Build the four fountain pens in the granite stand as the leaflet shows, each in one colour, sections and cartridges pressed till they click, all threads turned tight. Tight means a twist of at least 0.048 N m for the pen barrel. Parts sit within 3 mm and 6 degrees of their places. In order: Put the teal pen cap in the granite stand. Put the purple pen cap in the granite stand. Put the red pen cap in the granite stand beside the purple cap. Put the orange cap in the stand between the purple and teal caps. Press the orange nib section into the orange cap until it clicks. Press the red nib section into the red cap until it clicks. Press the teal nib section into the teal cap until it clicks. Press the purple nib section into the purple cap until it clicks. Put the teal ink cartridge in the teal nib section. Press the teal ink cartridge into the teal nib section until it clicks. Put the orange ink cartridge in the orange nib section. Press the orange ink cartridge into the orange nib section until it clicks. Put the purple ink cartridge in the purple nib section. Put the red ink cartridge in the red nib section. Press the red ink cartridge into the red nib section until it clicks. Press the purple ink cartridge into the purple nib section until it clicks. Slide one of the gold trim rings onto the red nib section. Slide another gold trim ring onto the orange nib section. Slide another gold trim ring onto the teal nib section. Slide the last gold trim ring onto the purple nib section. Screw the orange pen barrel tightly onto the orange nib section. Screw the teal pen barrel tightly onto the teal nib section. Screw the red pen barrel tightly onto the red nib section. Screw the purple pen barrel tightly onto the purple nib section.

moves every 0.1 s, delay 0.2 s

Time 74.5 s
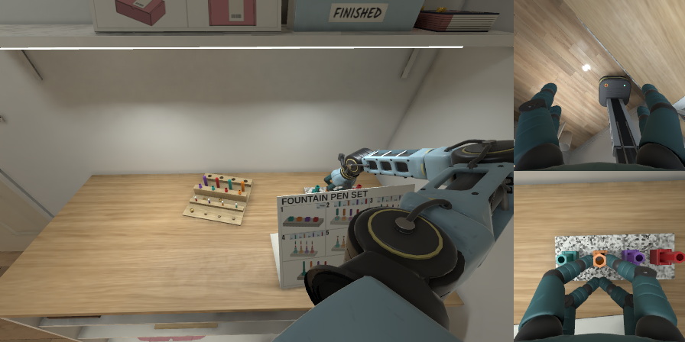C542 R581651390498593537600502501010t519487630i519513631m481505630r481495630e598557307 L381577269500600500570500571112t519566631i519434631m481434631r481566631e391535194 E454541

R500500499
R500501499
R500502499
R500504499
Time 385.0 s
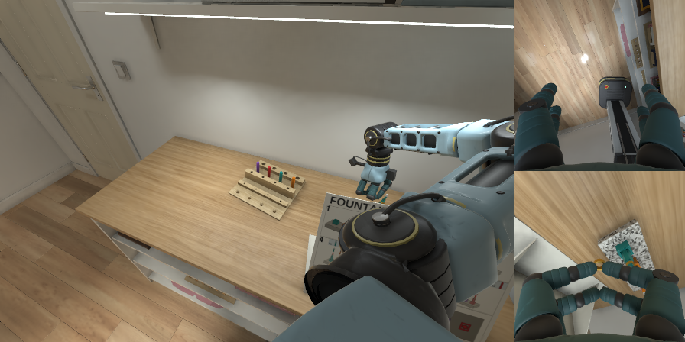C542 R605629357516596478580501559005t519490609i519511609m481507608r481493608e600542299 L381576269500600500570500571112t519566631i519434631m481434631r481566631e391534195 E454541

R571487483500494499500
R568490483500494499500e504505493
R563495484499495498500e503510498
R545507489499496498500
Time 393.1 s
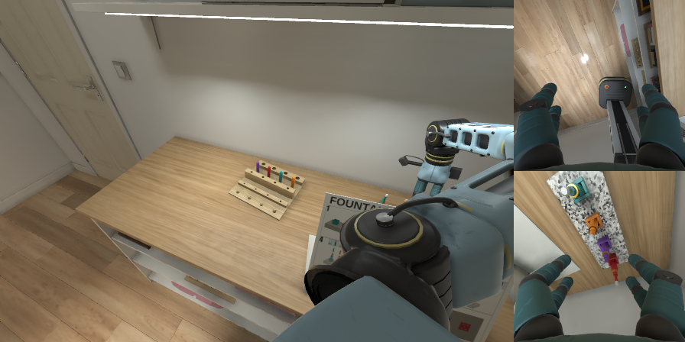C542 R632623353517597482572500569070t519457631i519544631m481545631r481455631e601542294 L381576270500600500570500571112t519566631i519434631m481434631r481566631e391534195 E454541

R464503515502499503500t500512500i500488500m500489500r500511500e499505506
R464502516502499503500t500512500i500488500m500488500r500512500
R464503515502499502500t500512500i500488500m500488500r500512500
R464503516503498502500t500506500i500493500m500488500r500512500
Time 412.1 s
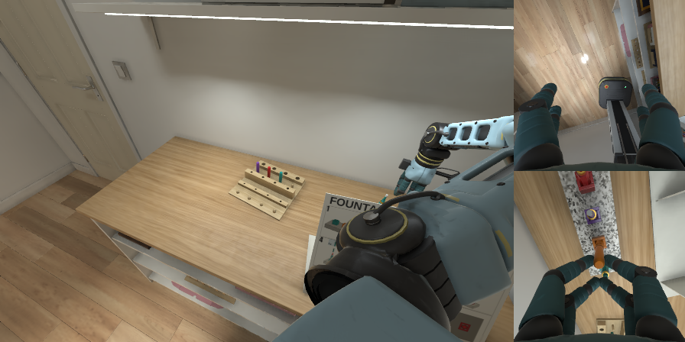C542 R624626360500600499428500431009t518487631i519513631m481506630r481495630e598535298 L381576270500600500570500571112t519566631i519434631m481434631r481566631e391534195 E454541

R511500500501570500500
R511500498500570500500
R511499495500570500500
R510499494500569500500
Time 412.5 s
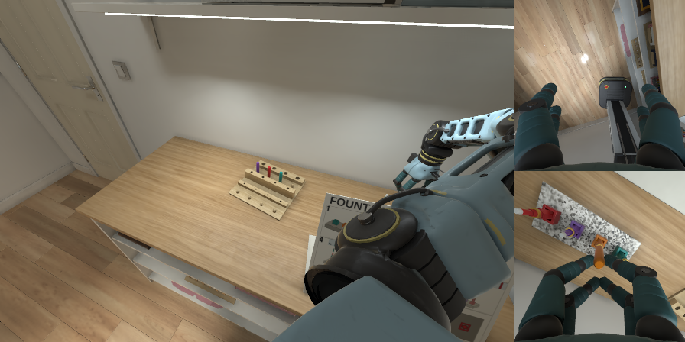C542 R628626361500600500400500507009t518487631i519513631m481506630r481495630e596534302 L381576270500600500570500571112t519566631i519434631m481434631r481566631e391534195 E454541

R509500492500569500500
R507500490500569500500e494494506
R505499489500569500500e494493505
R503499488500569500500t500505498i500492497m500493497r500507497e493492506
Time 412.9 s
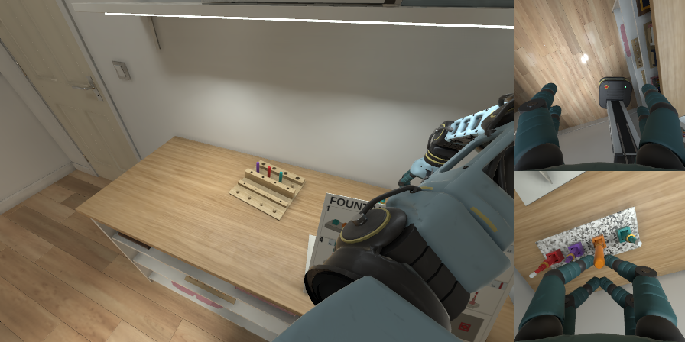C542 R631626359500600500438500579009t518487631i519513631m481506630r481495630e593532305 L381576270500600500570500571112t519566631i519434631m481434631r481566631e391534195 E454541

R501499488500569500500t500502499i500497499m500498499r500502499e490490506
R499499488500566500500t500499500i500501500m500501500r500499500e486489511
R498499491500547500500t500497500i500503500m500503500r500497500e488491510
Rt500495500i500505500m500505500r500495500
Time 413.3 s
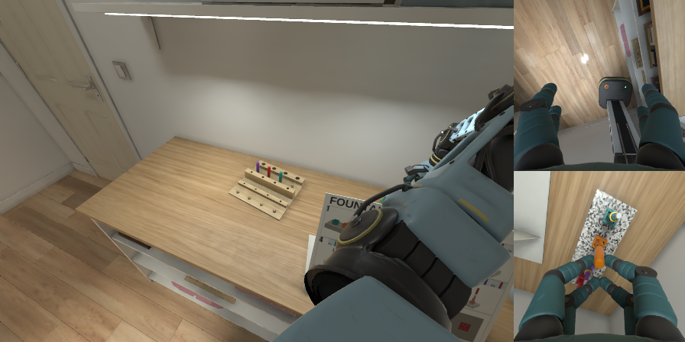C542 R632626356500600500516500599010t518487631i519513631m481507630r481494630e590528307 L381576270500600500570500571112t519566631i519434631m481434631r481566631e391534195 E454541

Rt500493500i500507500m500509500r500490500
Rt500497500i500504500m500509500r500490500
R501500499500500500500i500501500
hold
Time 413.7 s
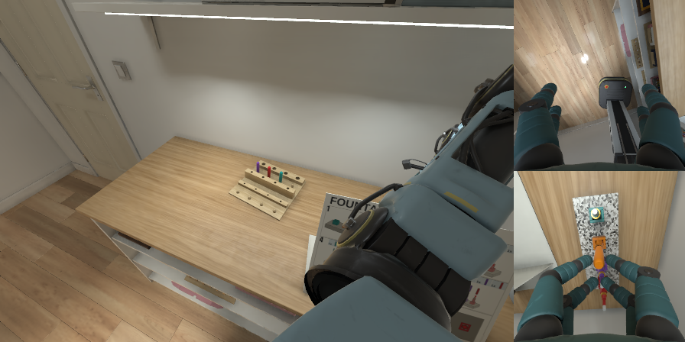C542 R632626354500600500546500589023t518480631i519519631m481514630r481486631e588527309 L381576270500600500570500571112t519566631i519434631m481434631r481566631e391534195 E454541

R500499499
R500498499500496500500
R501496502500477500500
R501494506500455500500
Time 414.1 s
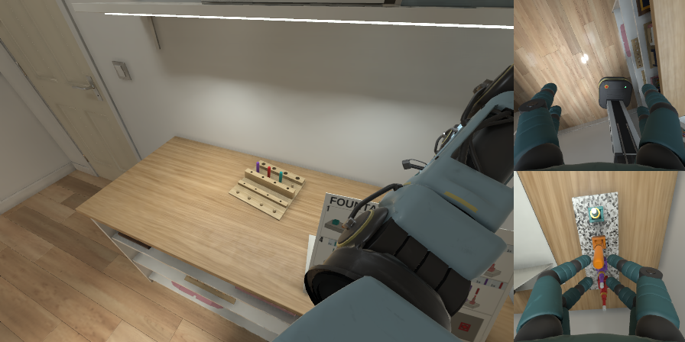C542 R632626354500600500546500589021t518481631i519518631m481518630r481482631e588527309 L381576270500600500570500571112t519566631i519434631m481434631r481566631e391534195 E454541

R501493508500438500500
R499492509500432500500
R497492509501431500500
R495493509501431500500e510506490
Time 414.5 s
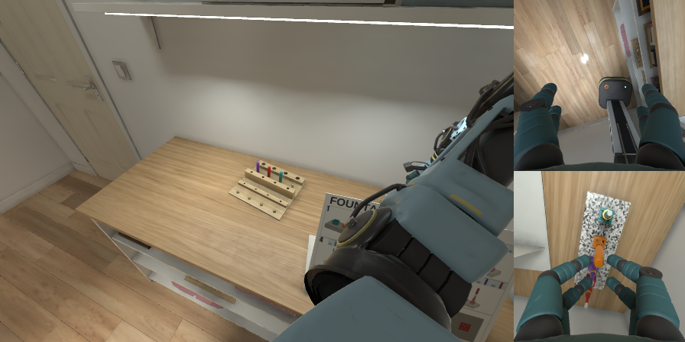C542 R632624357500600499484501599021t518481631i519518631m481518630r481482631e590529307 L381576270500600500570500571112t519566631i519434631m481434631r481566631e391534195 E454541

R494495507500431500500
R492497506500431500500
R490499504500431500500
R489499502500430500500
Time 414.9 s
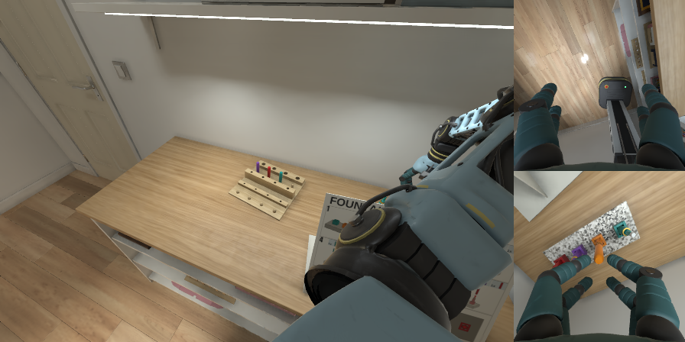C542 R630622360500600500422500563021t518481631i519518631m481518630r481482631e593531304 L381576270500600500570500571112t519566631i519434631m481434631r481566631e391534195 E454541

R489499499500430500500
R489499497500431500500e509505487
R490499495501431500500
R491499493501431500500
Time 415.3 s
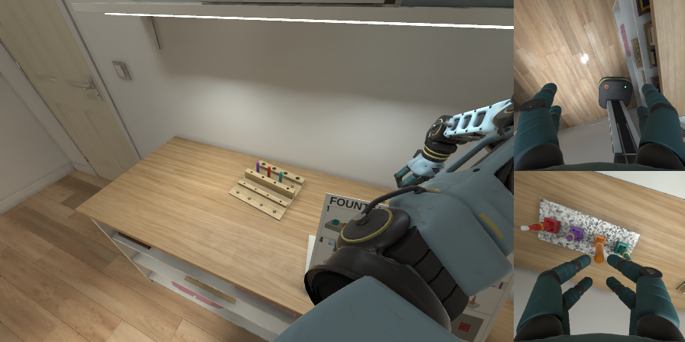C542 R626622361500600499403500474021t518481631i519518631m481518630r481482631e596532300 L381576270500600500570500571112t519566631i519434631m481434631r481566631e391534195 E454541

R492500491500431500500
R494499489500431500500
R496499488500430500500
R498499488500430500500e509508482
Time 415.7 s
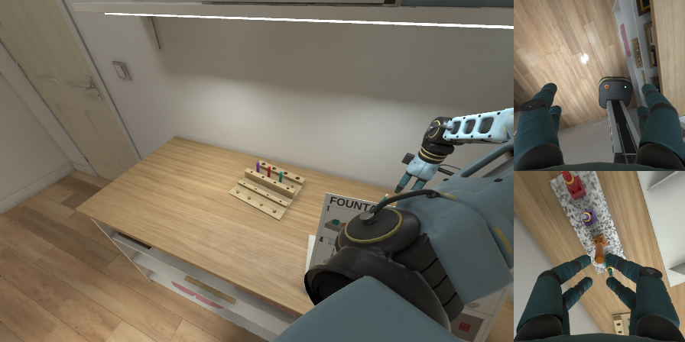C542 R624622359501600500445500416021t518481631i519518631m481518630r481482631e598533295 L381576270500600500570500571112t519566631i519434631m481434631r481566631e391534195 E454541

R500500488500430500500e509510483
R503500488500431500500e509511483
R505499489500431500500
R507499490500431500500
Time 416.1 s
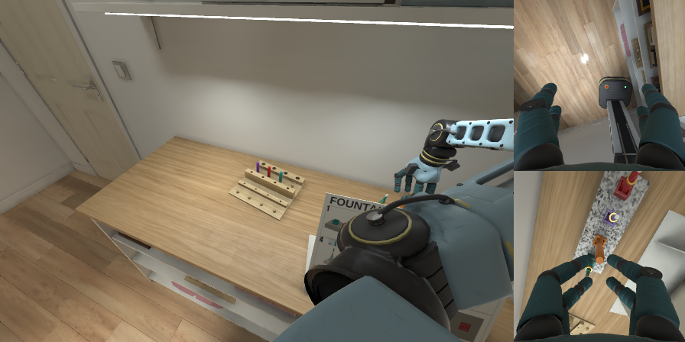C542 R623622355500600500526500403021t518481631i519518631m481518630r481482631e601535288 L381576270500600500570500571112t519566631i519434631m481434631r481566631e391534195 E454541

R508499492500431500500
R509500493500431500500
R510500495500430500500e505515494
R511501498500430500500e504515496
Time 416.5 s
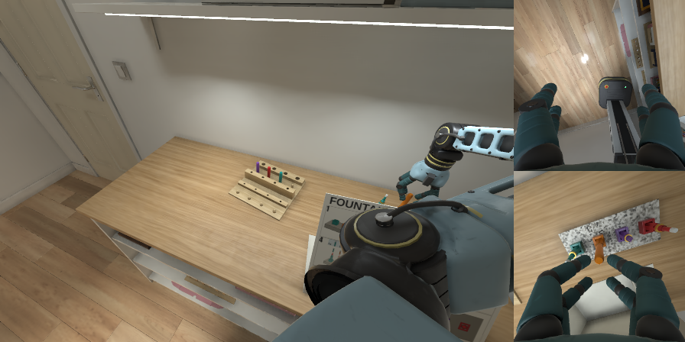C542 R625623352500600500589500454021t518481631i519518631m481518630r481482631e603539284 L381577270500600500570500571112t519566631i519434631m481434631r481566631e391535195 E454541

R511502500500430500500e504517500
R511504502500431500500e503516503
R509505504500431500500e502515505
R508505505500434500500e501514507
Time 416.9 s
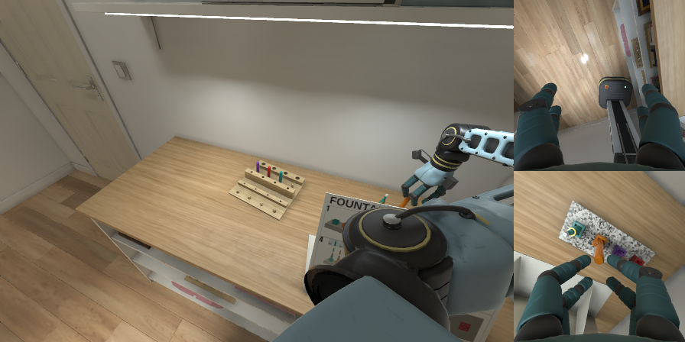C542 R629623352500600500590500544021t518481631i519518631m481518630r481482631e605544284 L381576270500600500570500571112t519566631i519434631m481434631r481566631e391534195 E454541

R505503504500453500500
hold
R500500500
hold
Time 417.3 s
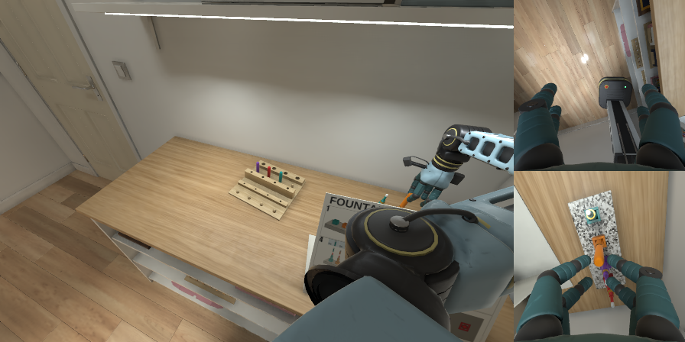C542 R631625354499600499550501587021t518481631i519518631m481518630r481482631e605548286 L381576270500600500570500571112t519566631i519434631m481434631r481566631e391534195 E454541

R500499499501500500500
hold
hold
R500500498t500504500i500496500m500497500r500504500
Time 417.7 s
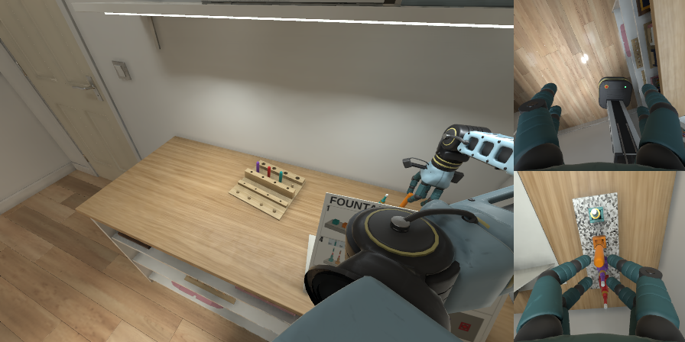C542 R632625354500600500547500588021t518481631i519518631m481518630r481482631e605548286 L381576270500600500570500571112t519566631i519434631m481434631r481566631e391534195 E454541

R500502498
Ri500496500
Rt500504500i500496500m500497500r500504500
Rt500504501i500496501m500497501r500504501
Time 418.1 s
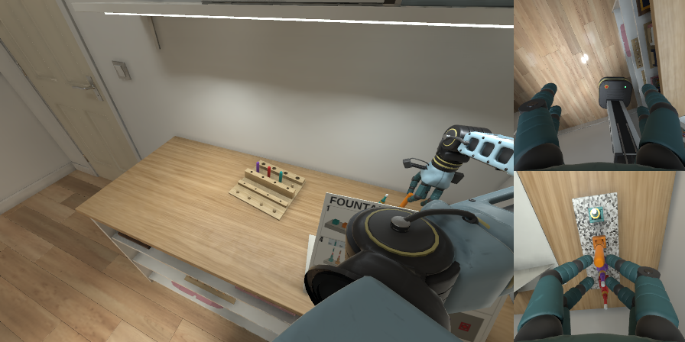C542 R632625354500600500547500588014t518485631i519515631m481515630r481485631e605548286 L381576270500600500570500571112t519566631i519434631m481434631r481566631e391534195 E454541

Ri500496500
Rt500498500i500501500m500496500r500504500
Rm500495500r500505500
Rm500495500r500506500
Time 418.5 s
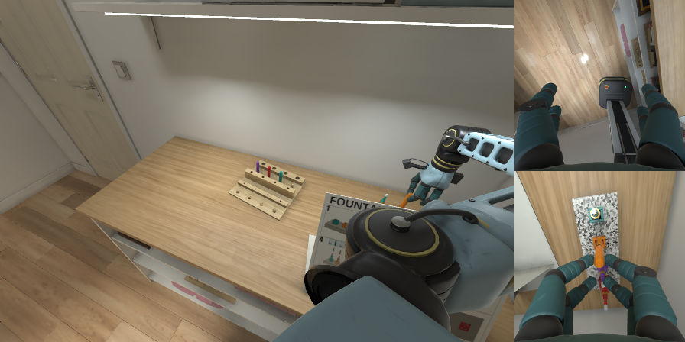C542 R632625354500600500547500588012t518486632i519514632m481513631r481489631e605548286 L381576270500600500570500571112t519566631i519434631m481434631r481566631e391534195 E454541

R500499498500504500500m500495500r500505500
R498499496500523500500m500495500r500504500
R495499493500545500500t500502500i500497499m500498499r500503499
R492500492500561500500t500505498i500491497m500493497r500507496e499489495
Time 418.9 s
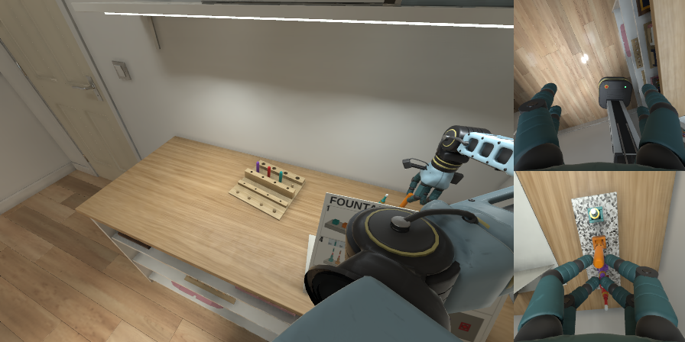C542 R631625354500600500554500584015t518484631i519515631m481508631r481494632e605548285 L381576270500600500570500571112t519566631i519434631m481434631r481566631e391534195 E454541

R491499493500567500500t500505500i500495500m500497499r500502499e499489496
R490499495500569500500t500501500i500499500m500498499r500502499e498488498
R489499497500569500500t500503499i500495498m500494497r500507497e497487501
R489500499500570500500t500506497i500489495m500489495r500512495e497489503
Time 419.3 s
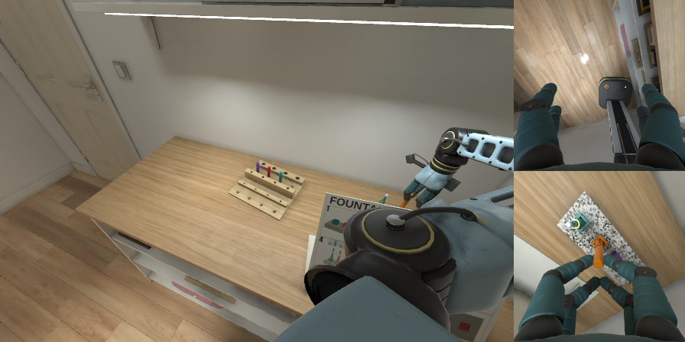C542 R628626352500600500597500524011t518486631i519513631m481507631r481494631e605544284 L381576270500600500570500571112t519566631i519434631m481434631r481566631e391534195 E454541

R489500501500570500500t500507497m500488495r500513494
R490499504500570500500
R491499506500569500500
R493499507500569500500
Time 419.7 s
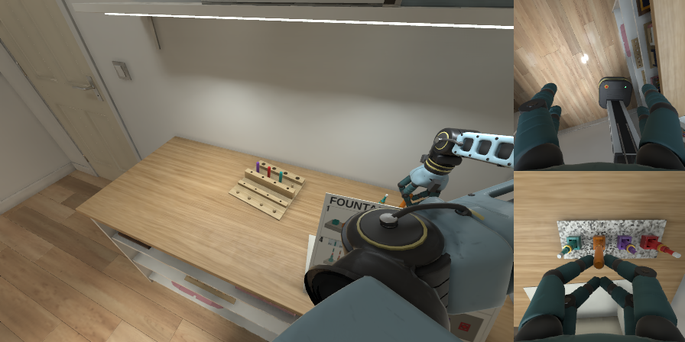C542 R625626353500600500583500444009t518487631i519512631m481507631r481495631e603540286 L381576270500600500570500571112t519566631i519434631m481434631r481566631e391534195 E454541

R495499508500569500500
R497499509501570500500e494494514
R499499509501570500500e494495514
R502499509501569500500e494497515
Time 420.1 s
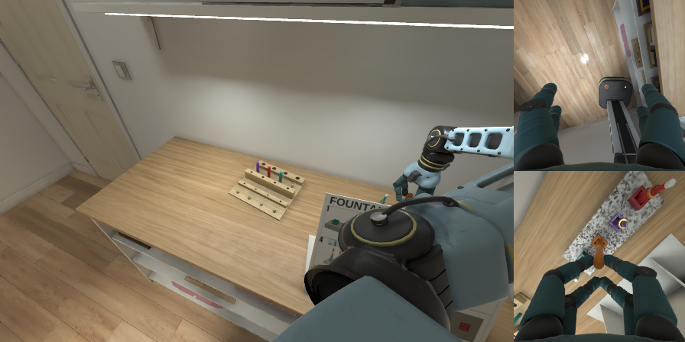C542 R623626356500600500515500401009t518487631i519512631m481507631r481495631e601536291 L381576270500600500570500571112t519566631i519434631m481434631r481566631e391534195 E454541

R504499509500569500500e493497517
R506499508500569500500
R507499507500570500500
R509499505500570500500
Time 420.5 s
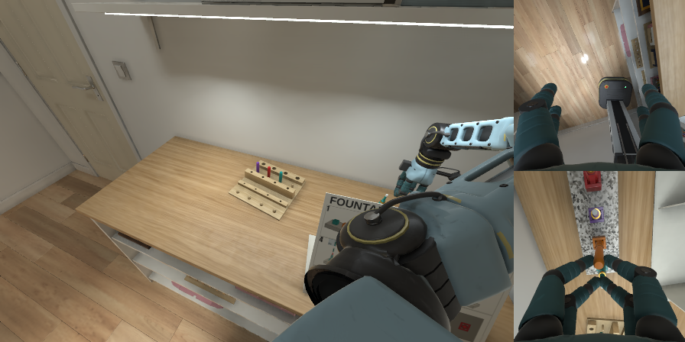C542 R624626359500600500437500423009t518487631i519512631m481507631r481495631e598535296 L381576270500600500570500571112t519566631i519434631m481434631r481566631e391534195 E454541

R510499503500569500500
R511499500500569500500
R511499498500569500500e494499510
R511499496500569500500e495499508
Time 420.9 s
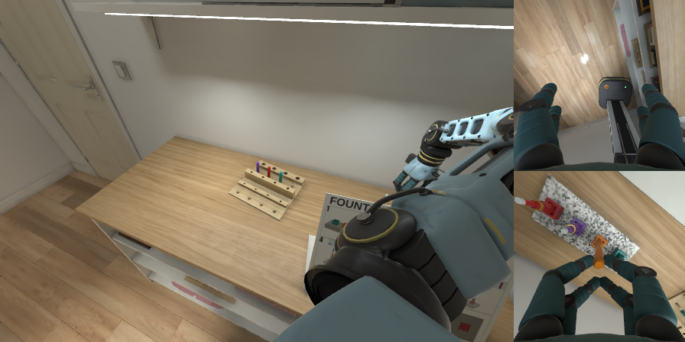C542 R628626361500600500400500506009t518487631i519512631m481507631r481495631e596534302 L381576270500600500570500571112t519566631i519434631m481434631r481566631e391534195 E454541

R510500494500569500500
R509499492500569500500
R507499490500569500500
R505499489500569500500
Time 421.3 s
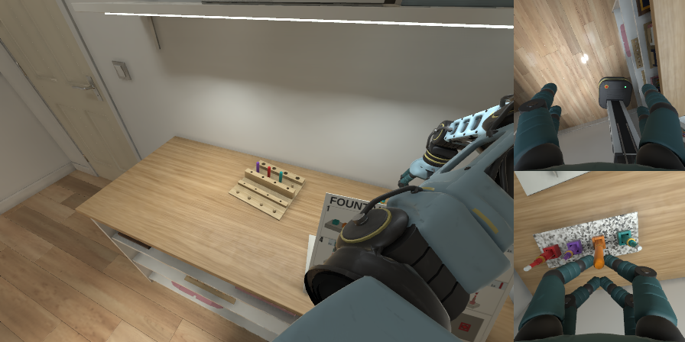C542 R631626360500600500429500571009t518487630i519512631m481507631r481495631e594533305 L381576270500600500570500571112t519566631i519434631m481434631r481566631e391534195 E454541

R503499488500569500500t500505498i500492497m500491496r500509496
R501499487500569500500t500502500i500497499m500497499r500503499e491490505
R499499488500566500500t500499500i500501500m500501500r500499500e490490507
R499499491500547500500t500497500i500503500m500503500r500497500
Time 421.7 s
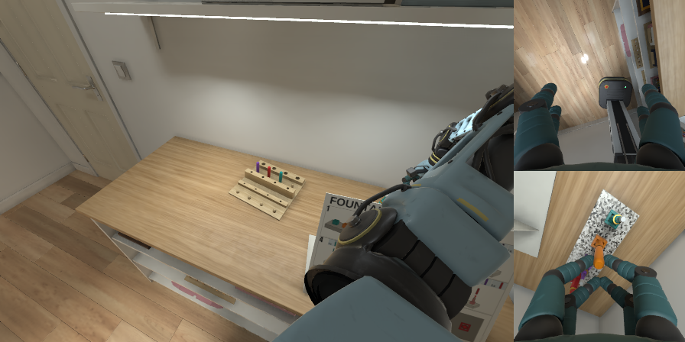C542 R632626356500600500515500599010t518486631i519513631m481507631r481495631e590529307 L381576270500600500570500571112t519566631i519434631m481434631r481566631e391534195 E454541

Rt500495500i500505500m500505500r500495500
Rt500493500i500507500m500510500r500488500
Rt500496500i500504500
Rt501500500
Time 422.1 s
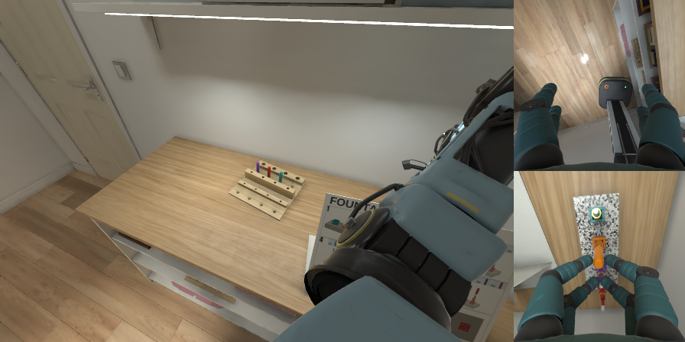C542 R632626354500600500544500590019t518482631i519517631m481512631r481490631e588527308 L381576270500600500570500571112t519566631i519434631m481434631r481566631e391534195 E454541

R500499499500496500500
R500496502500476500500t500502500i500499500
R501494506500453500500
R501492509500436500500
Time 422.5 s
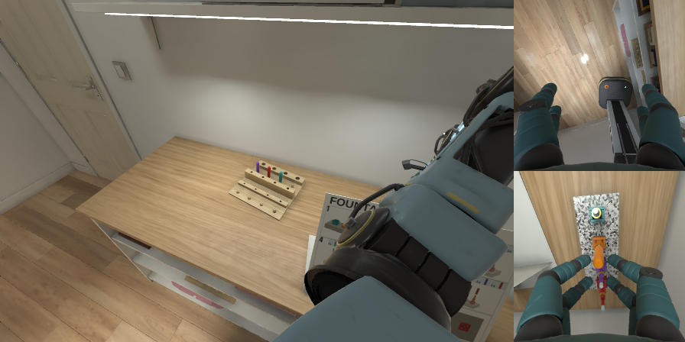C542 R632626354500600500537500593022t519481631i519519631m481518631r481482631e589527308 L381576270500600500570500571112t519566631i519434631m481434631r481566631e391534195 E454541

R500493510500430500500
R497493510500429500500
R494493509500429500500e509507491
R492495507501429500500
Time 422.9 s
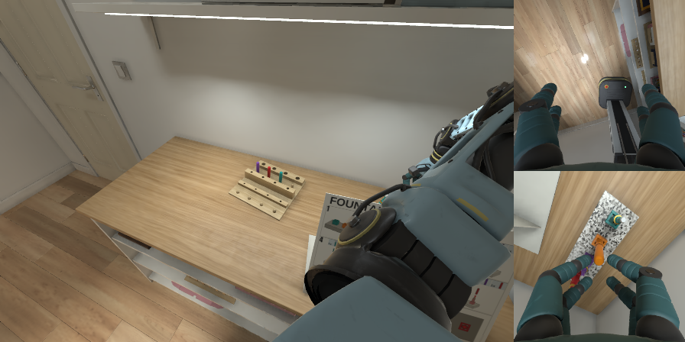C542 R632624358500600499460500592020t518482631i519518631m481518631r481481631e591530306 L381576270500600500570500571112t519566631i519434631m481434631r481566631e391534195 E454541

R491497505501428500500
R490499503500428500500
R489499501500428500500
R489499498500429500500
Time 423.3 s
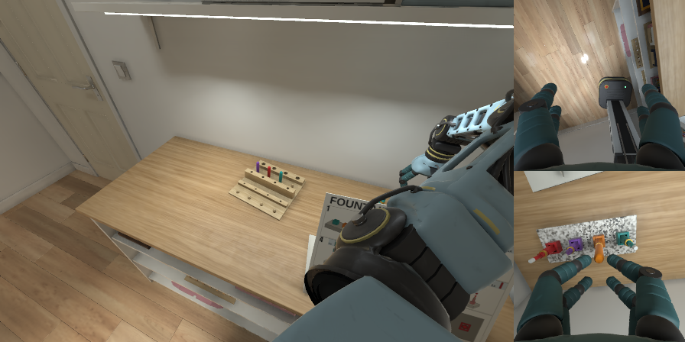C542 R629622361500600500404500529020t518482631i519518631m481518631r481481631e594531302 L381576270500600500570500571112t519566631i519434631m481434631r481566631e391534195 E454541

R489499496500429500500e509504485
R490499494500429500500
R491499492500428500500
R493499490500428500500
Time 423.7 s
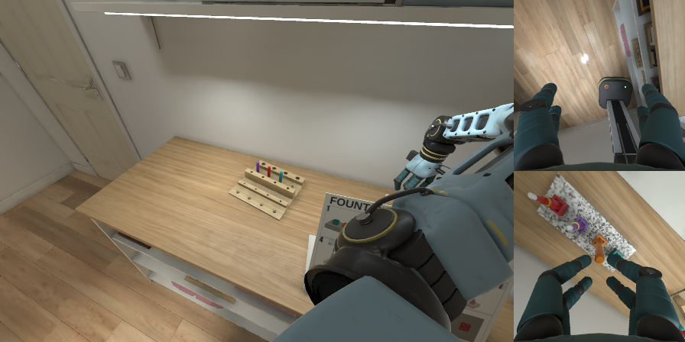C542 R625622360500600500416500446020t518482631i519518631m481518631r481481631e597532298 L381576270500600500570500571112t519566631i519434631m481434631r481566631e391534195 E454541

R495499489500428500500
R497499488500429500500
R499499487500429500500e509508481
R502499487500429501500
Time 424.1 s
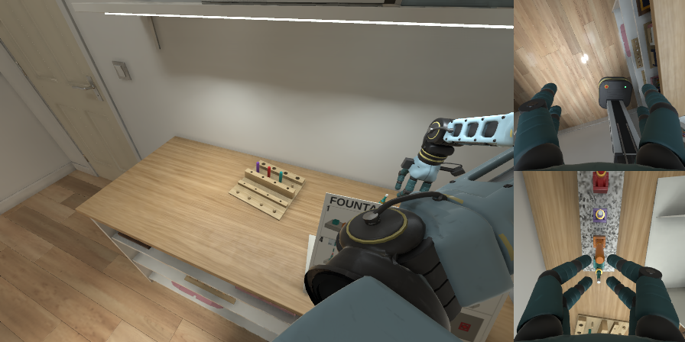C542 R623622357501600500486500401020t518482631i519518631m481518631r481481631e599533292 L381576270500600500570500571112t519566631i519434631m481434631r481566631e391534195 E454541

R504500488500428501500
R507500489500428500500
R508501491500428500500
R510503493500428500500e506515491
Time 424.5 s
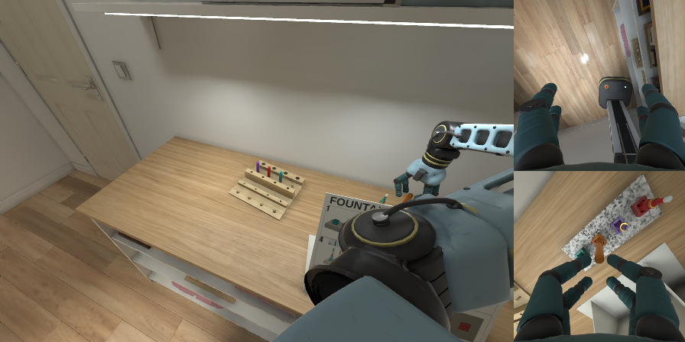C542 R624622353500600500566500425020t518482631i519518631m481518631r481481631e602537286 L381576270500600500570500571112t519566631i519434631m481434631r481566631e391534195 E454541

R511505495500428500500e506518493
R511505497500428500500
R511505499500432500500
R507503500500452500500
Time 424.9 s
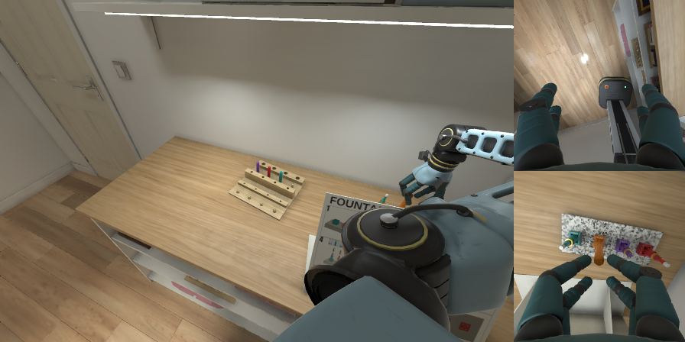C542 R627624352500600500600500501020t518482631i519518631m481518631r481481631e604542284 L381576270500600500570500571112t519566631i519434631m481434631r481566631e391534195 E454541

hold
R501500499
hold
hold
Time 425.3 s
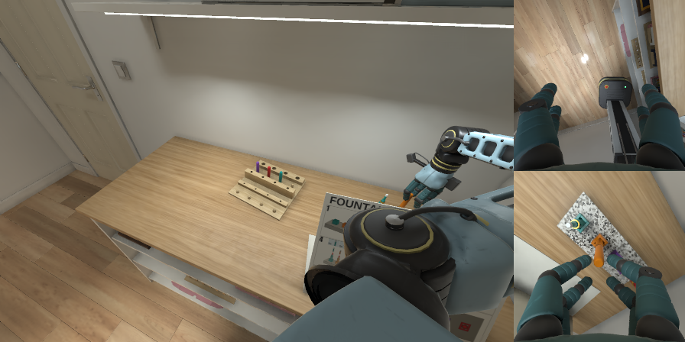C542 R629625352500600500591500542020t518482631i519518631m481518631r481481631e605544284 L381576270500600500570500571112t519566631i519434631m481434631r481566631e391534195 E454541

Rt500504500i500495500m500494499r500506499
R500500499
Rt500504500m500494500r500506500
Rt500504500i500495500m500495500r500505500
Rt500504500i500495500m500496500r500504500
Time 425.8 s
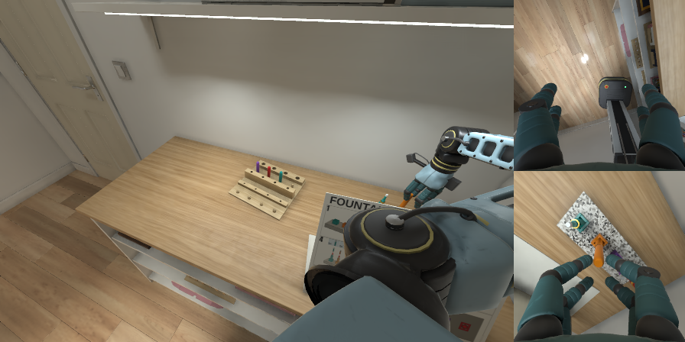C542 R629625352500600500591500542014t518485631i519515631m481514631r481486631e605544284 L381576270500600500570500571112t519566631i519434631m481434631r481566631e391534195 E454541

Rt500499500i500501500m500495500r500505500
Ri500501500m500495500r500505500
Rm500495500r500505500
Rt500501500i500498499m500498500r500503500
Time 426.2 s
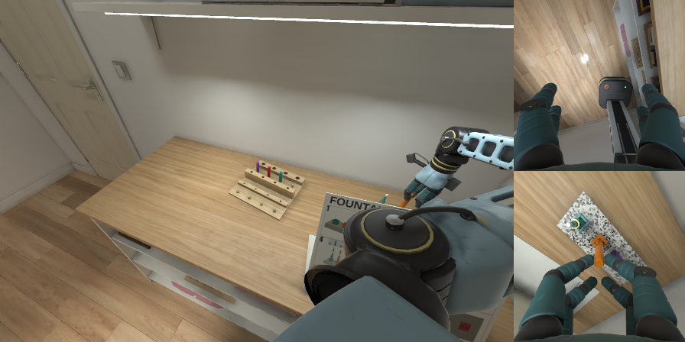C542 R629625352500600500591500542012t518486631i519514632m481509631r481490631e605544284 L381576270500600500570500571112t519566631i519434631m481434631r481566631e391534195 E454541

R499500498500503500500t500504499i500493498m500496498r500504498
R496500498500521500500t500508497i500488495m500491495r500509495
R493500497500541500500t500510496i500485494m500488493r500512493
R491500498500556500500m500489494r500511494e498492500
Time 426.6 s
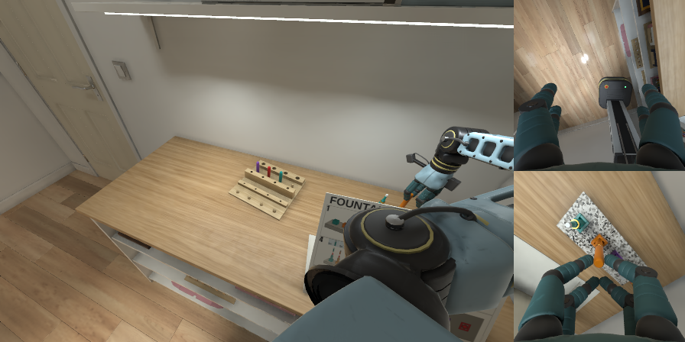C542 R629625352500600500592500540011t518486631i519513631m481507631r481493631e605544284 L381576270500600500570500571112t519566631i519434631m481434631r481566631e391534195 E454541

R490500499501561500500t500508497i500487495
R490499501501563500500
R491499502500563500500
R492499504500564500500
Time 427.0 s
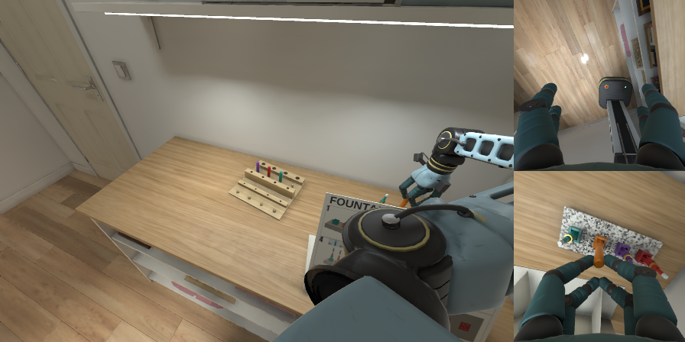C542 R626626352500600500597500477009t518487630i519512631m481506630r481494630e604541285 L381576270500600500570500571112t519566631i519434631m481434631r481566631e391534195 E454541

R493500506500564500500e495492511
R494500507500564500500e495493511
R496499507500560500500e495494512
R498499505500542500500
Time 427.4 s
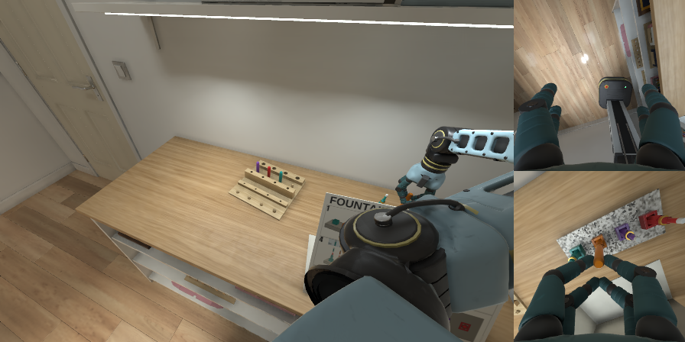C542 R623626354500600500546500411009t518487630i519512631m481506630r481494630e602537289 L381576270500600500570500571112t519566631i519434631m481434631r481566631e391534195 E454541

hold
R500499500501507500500
hold
hold
